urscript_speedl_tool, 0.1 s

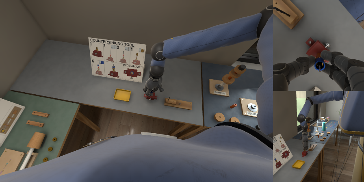R 107 825 421, 0 100 0, -87 0 -49, 9, tips 0 -18 176, 15 14 177, -15 14 178. Camera 915, 0 89 46, 100 0 0

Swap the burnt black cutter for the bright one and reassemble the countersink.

speedl(in_tool([-0.003, 0.011, 0.000, 0.01, -0.03, -1.82]), a=5)
rq_move(255)
set_thumb([0.000, 0.000, 0.000])
set_index([0.000, 0.000, 0.000])
set_middle([0.000, 0.000, 0.000])
